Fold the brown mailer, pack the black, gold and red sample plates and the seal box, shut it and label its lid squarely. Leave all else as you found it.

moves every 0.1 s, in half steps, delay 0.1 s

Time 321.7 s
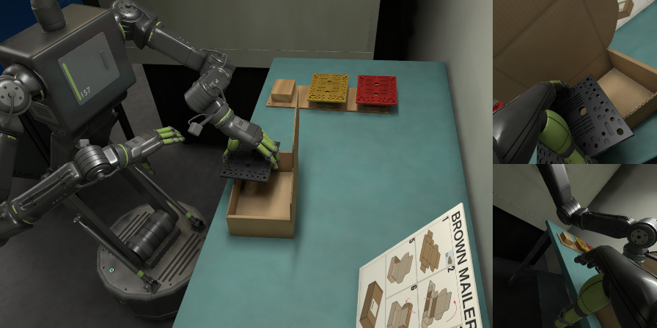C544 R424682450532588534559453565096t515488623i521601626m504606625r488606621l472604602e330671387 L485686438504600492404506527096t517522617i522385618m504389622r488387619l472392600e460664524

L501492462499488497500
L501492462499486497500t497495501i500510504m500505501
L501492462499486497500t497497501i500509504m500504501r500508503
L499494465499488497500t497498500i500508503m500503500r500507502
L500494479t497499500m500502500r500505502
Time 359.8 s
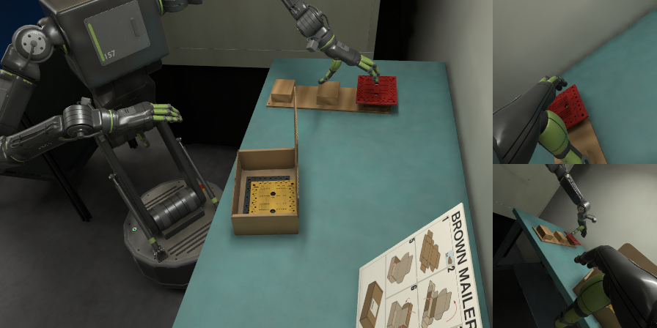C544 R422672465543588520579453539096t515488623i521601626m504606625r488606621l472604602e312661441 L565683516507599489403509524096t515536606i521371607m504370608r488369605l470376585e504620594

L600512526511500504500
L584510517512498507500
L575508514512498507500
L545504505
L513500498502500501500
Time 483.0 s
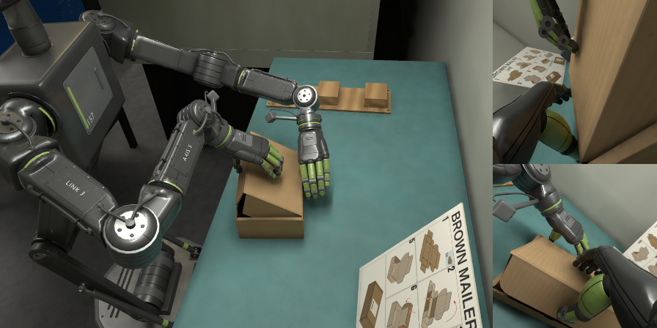C544 R490678424505600508600496492076t515500624i521591625m504591625r487591621l473589609e437638350 L523698429511594468512531594096t515512623i521395624m504393625r487393622l472397603e459651502

R509522500499500493500t501506501
R495522502500500484500t501509501e491514495
R481522501499502481500t500510501
R484514500500502488500t500511501
Rt500510501i500499500m500496501
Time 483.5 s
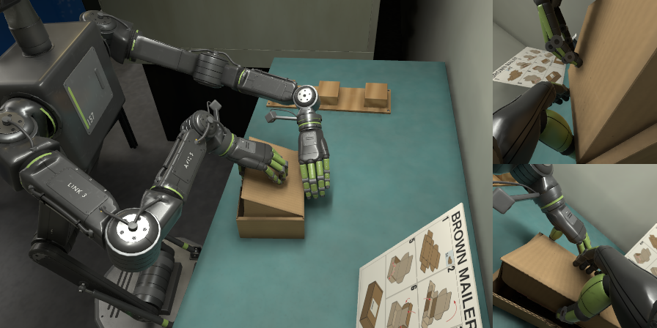C544 R492683424513599508599488492078t515499624i521591625m504594625r487591621l473589609e436641350 L523698430511594468512531594096t515512623i521395624m504393625r487393622l472397603e459651502

R497502501500500500500m500494501
Rt500509501m500493501
Rt500509500m500493500
Rm500492500
Rt500509500i500498501m500491500
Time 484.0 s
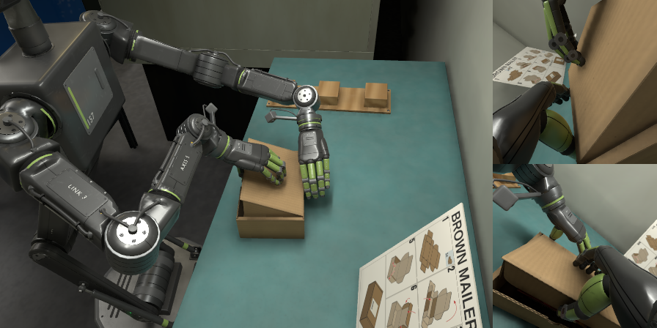C544 R491684424515599508599485492076t515502625i521591625m504595625r487591621l473589609e435642350 L523698429511594468512531594096t515512623i521395624m504393625r487393622l472397603e459651502

hold
Rm501490500
hold
R496502500m501489500
Rm500489500
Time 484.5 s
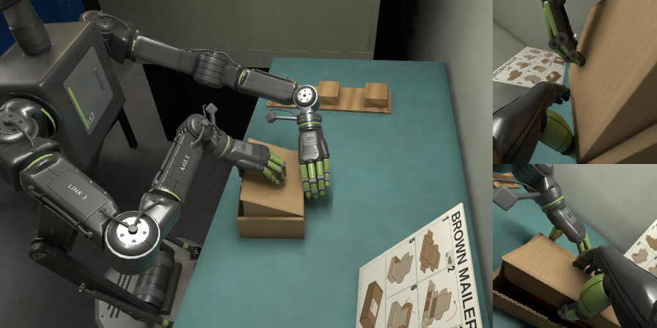C544 R491684424516598507598485491074t515503624i521591626m504594625r487591621l473590609e435642350 L523698429511594468512531594096t515512623i521395624m504393625r487393622l472397603e459651502

Ri500499500m500488500
Rt499507501
Rm500488499
Rm500487499
Ri500499499
Rt500507500m500487499
hold
Ri500501500
Rm500486499
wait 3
Rt499507500m500486499
Rm500485499
hold
hold
Rt499508500
hold
Rm499485498
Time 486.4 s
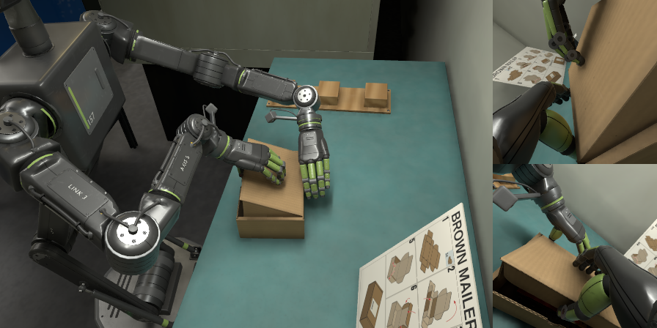C544 R492684424516598507598484492074t515502624i521590625m504592625r487591621l473590609e435642349 L523698430511594468512531594096t515512623i521395624m504393625r487393622l472397603e459651502

hold
hold
hold
R481508501t500508500
R467510502
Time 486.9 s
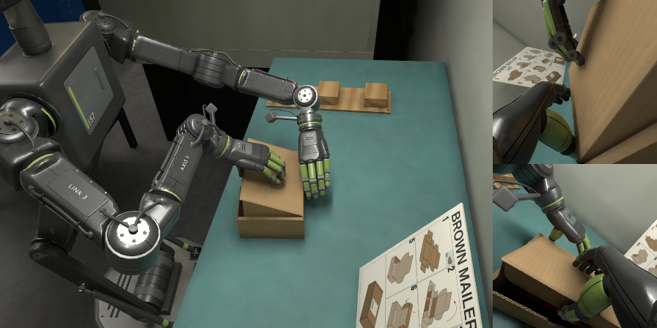C544 R492683424517598507598484492073t515503624i521590625m503591625r487591621l473590609e435642349 L523698430511594468512531594096t515512623i521395624m504393625r487393622l472397603e459651502

R460512503501500507500
R460512503501500510500m501486499
R461510501500500512500m501489500
R464510503500502512500t500497501m501496501
R466512504501502514500t500494500m500500501
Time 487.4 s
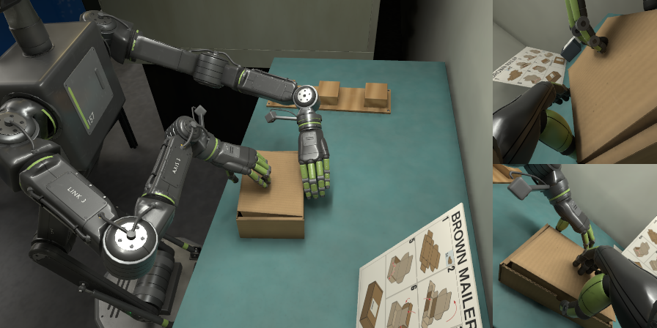C544 R482686425512599508599489492060t515510624i521590625m504579624r487591621l473591609e434644348 L523699430511594468512531594096t515512623i521395624m504393625r487393622l472397603e459651502

R469514503502500517500t500494500m500503501
R478514502502500513500m500505501e499498497
R487516502501500507500m500506501
R493510501m500505500
Rm500506501
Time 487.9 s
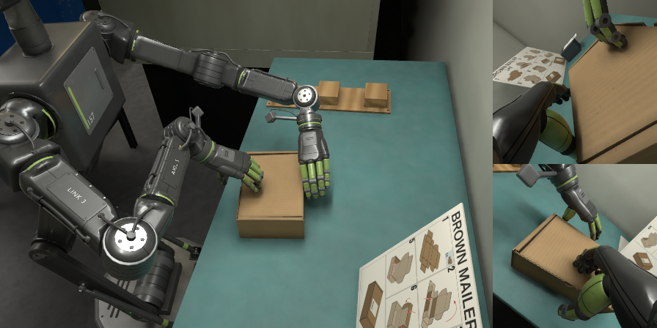C544 R477689425503600509600498491069t514504624i521590625m504585625r487591621l473591609e433644348 L523698429511594468512531594096t515512623i521395624m504393625r487393622l472397603e459651502

Rm500506501
R497508501m500506501
Rm500507501
Rm500508502
hold
Rm499509502
Rm499510502
hold
Rm500511502
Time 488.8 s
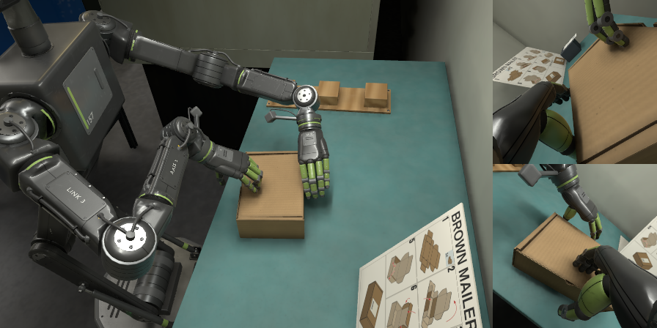C544 R476689425503600509600498491071t515503624i521590625m504588625r487591621l473591608e433645349 L523698430511594468512531594096t515512623i521395624m504393625r487393622l472397603e459651502

Rm500511502
Rm500512502
hold
Rm500513501
hold
hold
Rm501513501
Lt500499500
hold
Rm500512501
Rm500512501
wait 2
Lt501500499
hold
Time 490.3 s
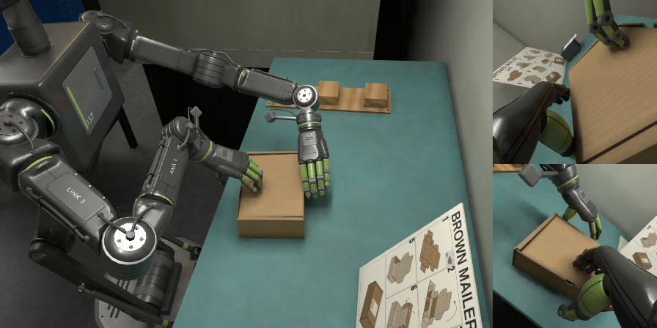C544 R476689425503600509600497491073t515503624i521590625m504592625r487591621l473591608e433645349 L523698429511594468512531594096t515511623i521395624m504393625r487393622l472397603e459651502

Lt501499500
Lt501497501
Rm500510501
hold
Rm500509501
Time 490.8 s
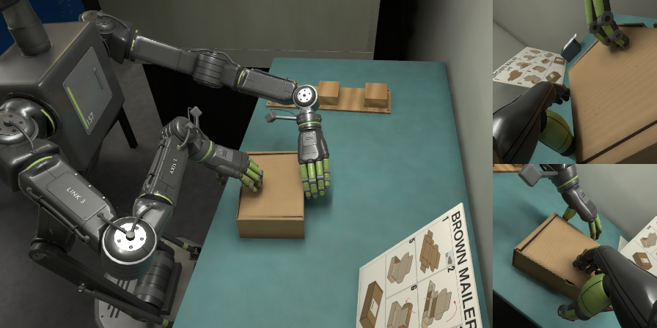C544 R476689425504600509600497491073t515503624i521590625m504592625r487591621l473591608e433645349 L523698430511594468512531594096t516509623i521395624m504393625r487393622l472397603e459651502

hold
hold
Rm500508501
hold
hold
Rm500507501
hold
hold
hold
Rm499506501
hold
hold
hold
Rm500505501
hold
Lt500501500
hold
Rm500505501
hold
Rm500504501 Lt500499500
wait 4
Rm500504501
hold
Rm500503501
R498504499t500507500i500491500m500495501r500492500l500493501 L499496502t499489503i500510502m500507500r500507500l500506503
R498484499t500512500i500486500m500488500r500487500l500488501 L507484499t499483502i500517502m500512500r500512500l500510505
R498462499t500512500i500487500r500488500 L515468502t500486501i500516501m500512500r500512500l500510505
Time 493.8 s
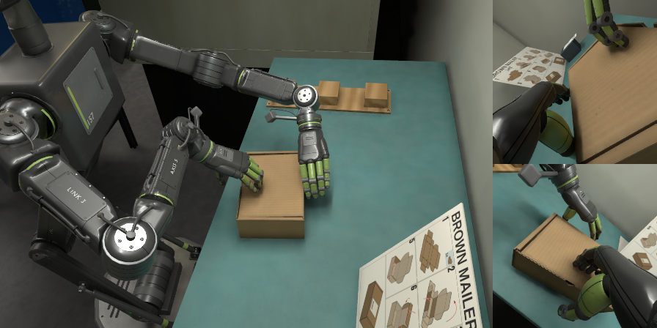C544 R477689425503600509600497491070t515505624i521588625m504591625r487589621l473589609e433645349 L523698430511594468512531594094t515505624i521397624m504395625r487395622l473399604e459651502

R496450495t500511500i500488500m500488499r500488500l499495498 L517452507t500494499i500511500m500512500r500512500l500511503
R491452488t500510500i500495500m500488500r500490500l499493499 L513442518t500495499i500511500m500512500r500512500l500511502e516464513
R486460481t500509500i500496500m500490500r500495500l500497500 L510428528t500492499i500512500m500512500r500512500l500513500e515464527
R489466471498500499500t500503500i500496500m500495500r500497500l500495500 L507424533t500490500i500511500m500512500r500512500l500511500
R497478443496502495500t500499500i500500501m499500500l500497500 L498434529504498502500t500490500i500505500m500512500r500512500l500509500
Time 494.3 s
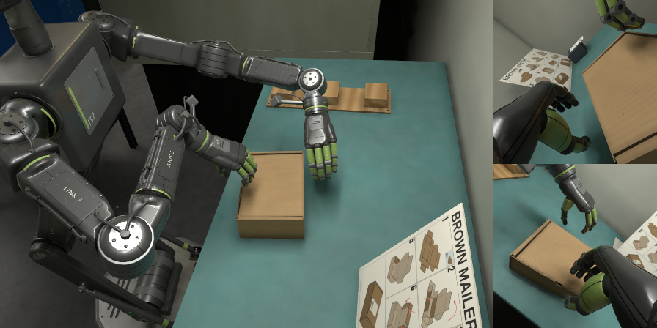C544 R475678423502600509600499491035t515522625i521572625m504571625r487571621l472575609e434640346 L528685433511594468512531594055t515488625i521420626m504416625r487416622l473419610e462644505

R508488411493504492500t501511497i500494499m500497499e446474436 L489450519507496504500t500491500i500506500m500511500r500507500
R517496386492506489500t500502500i500499500m500499500r500499500e425474424 L483464511509496505500t501492499i500507499m500502500r500506500
R522498373490506485500t501512497i500493498m500496499e412476424 L480470507510494503500t502475493i500518496m500506498
R521502370490506485500t500496501i500501500m500500501e407476433 L480472507510494503500t500494499i500504499m500503499
R519502371488506484500 L479472509509494505500t501484495i500507498m500508498
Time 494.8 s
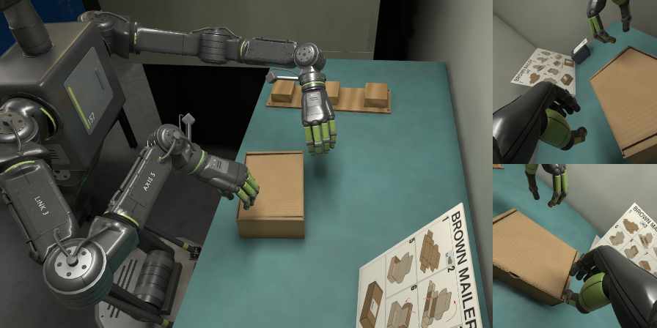C544 R478676397511599502599490488024t515529623i521567625m504568625r487570621l472572609e417633329 L525673438509596474508525597024t516471623i521435624m504428625r487429622l473427610e463639513

R514502371486508483500 L479476509511494506500t499513503i500491502m500499501
R509502372486508483500m500501500 L479478509511494506500
R501502375486508481500 L477478508509494505500
R493502373485510478500 L479482509511494504500
R483502374483510477500 L479484509511494504500
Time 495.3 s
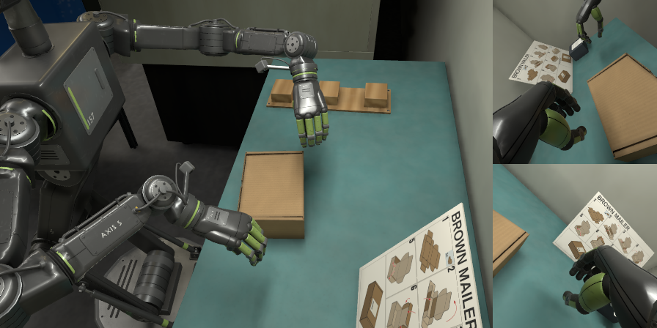C544 R482676361526596489595473484028t515525624i521568625m504569626r487569621l472572609e392627317 L520667440506599484501516599029t515475624i521431625m504430625r487430622l473427610e463635518

R476504375483510477500 L479486509511494506500
R470504376482512474500 L478488511511492506500
R467504374482512474500 L478488511511492504500
R467506374480512473500 L478490511511494506500
R469506387481510476500 L481492510509494505500
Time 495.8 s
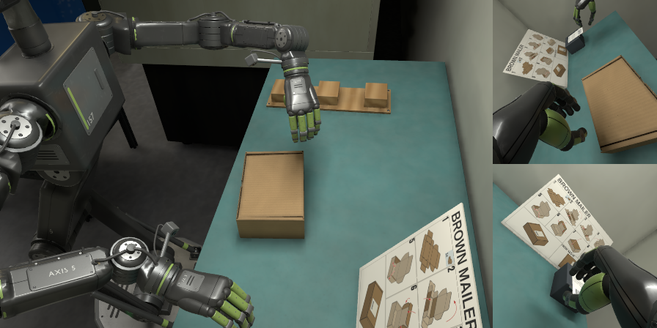C544 R477677325544585471584449481029t515525624i521568625m504569625r487569621l472572609e370618314 L515664443503600495494505600031t515476624i521430625m504430625r487430622l473427610e463632521

R481500435490506485500 L487494507
L495496504502500501500
R499496502
L499498502500500500500
hold
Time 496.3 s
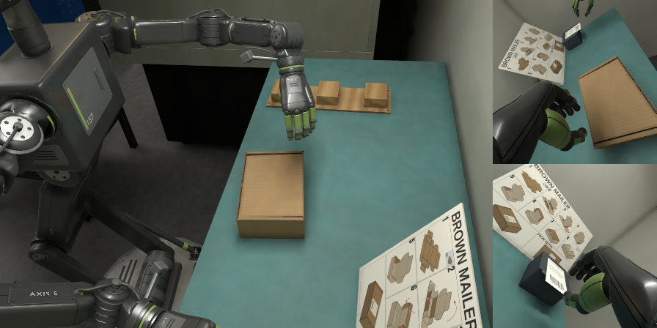C544 R473678309552576462577439482029t515525624i521568625m504569625r487569621l472572609e366615315 L512663444500600500491500600031t515476624i521430625m504430625r487430622l473427610e463630522

hold
R506522494495502481500
R511546488488504459500
R516556488488502452500
R517550489490500456500e568574510
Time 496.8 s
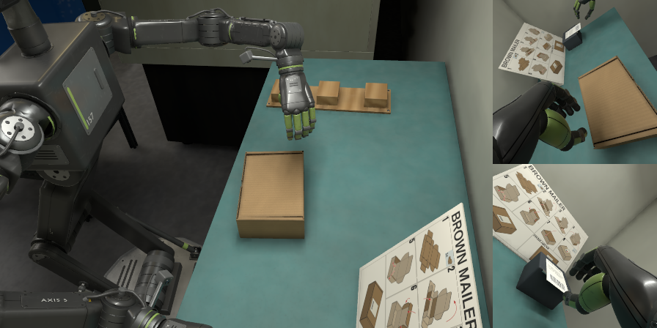C544 R474682307561566457567427483029t515525624i521568625m504569625r487569621l472572609e371621314 L512663444500600500491500600031t515476624i521430625m504430625r487430622l473427610e463630522

R518536492493500467500
R522518494495500479500
R521510491
R523502487
R524500486
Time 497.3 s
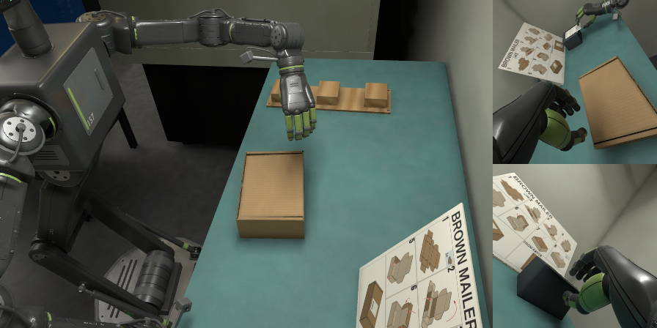C544 R481691303576546454546412488029t515525624i521568625m504569625r487569621l472572609e383635317 L512663444500600500491500600031t515476624i521430625m504430625r487430622l473427610e463630522

R523500487
R513498493498500499500
hold
hold
hold
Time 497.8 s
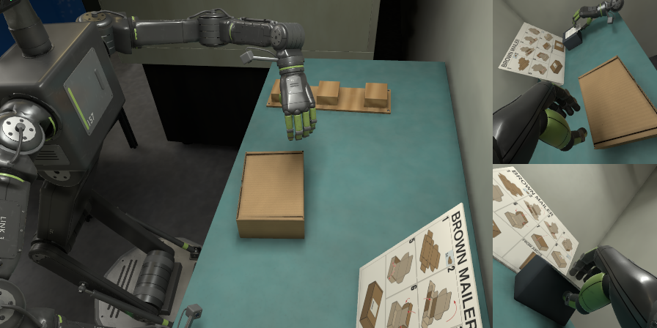C544 R485691300576545454545412488029t515525624i521568625m504569625r487569621l472572609e386637318 L512663444500600500491500600031t515476624i521430625m504430625r487430622l473427610e463630522

hold
R499496502
hold
hold
R498496504
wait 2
Rt500504501i500497501m500495500r500495500l500495500
Rt500504501
Rt500505500i500496500m500494500r500495500l500495500
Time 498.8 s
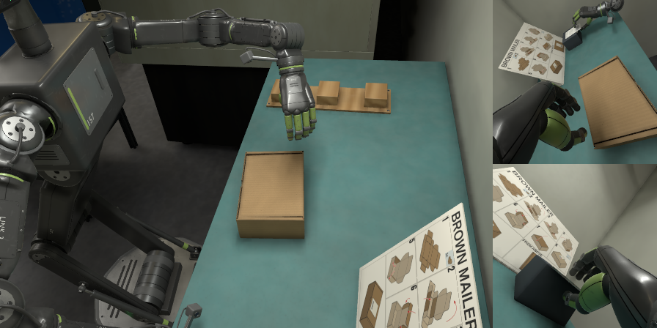C544 R485691301576545454545412488027t515526624i521568625m504568626r487568621l472570609e386637318 L512663444500600500491500600031t515476624i521430625m504430625r487430622l473427610e463630522

Rt500506500i500494500m500494500r500495500l500494500
Rt500506500i500494500m500494500r500495500l501494500
Rt500506500i500494500m500494500r500495500l501494500
Rt500506500i500493500m500494500r500495500l500494500
Rt500506500i500494500m500494500r500495500l500495500
